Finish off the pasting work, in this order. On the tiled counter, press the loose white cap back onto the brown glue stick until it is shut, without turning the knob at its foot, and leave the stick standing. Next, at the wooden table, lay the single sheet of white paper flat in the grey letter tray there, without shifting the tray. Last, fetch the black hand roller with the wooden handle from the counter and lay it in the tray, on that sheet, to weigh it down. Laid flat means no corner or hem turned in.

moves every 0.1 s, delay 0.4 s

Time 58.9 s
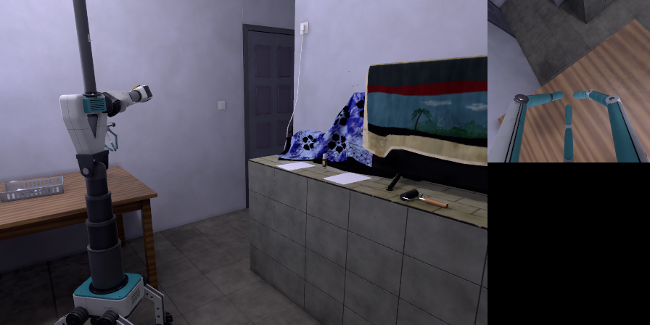C513 R267603803526592528454538420024t500482699i516509700m484509700e335505770

R567489534504515498500
R567489534504515497500
R567489534504516497500
R566489533504516498500
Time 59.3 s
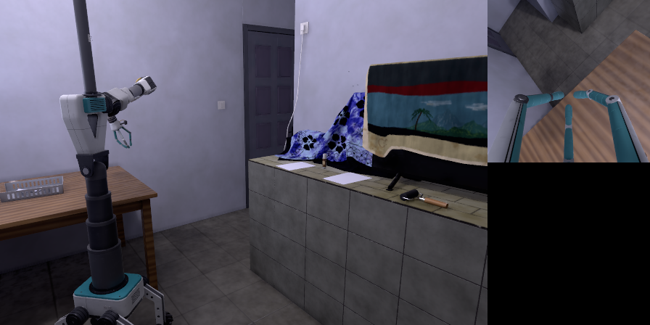C513 R288600814533590527442542431024t500482699i516509700m484509700e343493765

R566489533504516498500
R567489534504516498500
R567489534504515498500
R566489534504515498500e502509503
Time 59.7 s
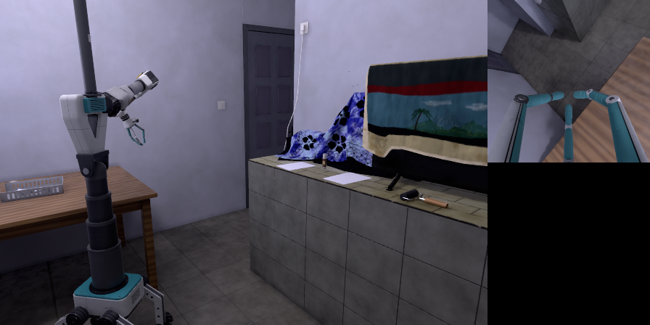C513 R309597826540589524432546443024t500482699i516509700m484509700e347486761

R564489532504515498500
R557491529504513498500
R548492524504511498500
R532494515503507498500
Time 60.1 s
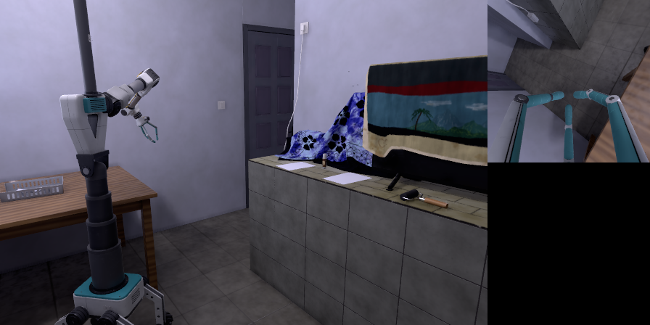C513 R330594837545587520424549457024t500482699i516509700m484509700e350484759

R518495507
R507497501501502499500
hold
hold
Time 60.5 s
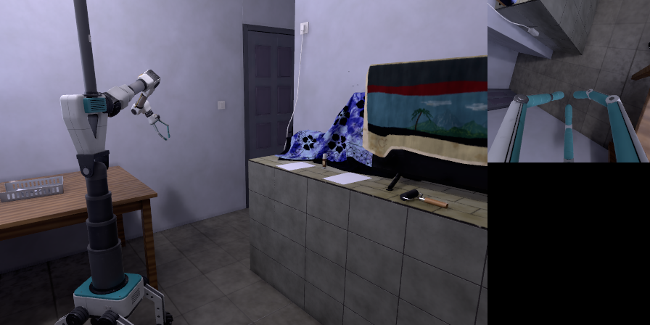C513 R351591848550585516419552472024t500482699i516509700m484509700e350486760

hold
hold
hold
R499499498
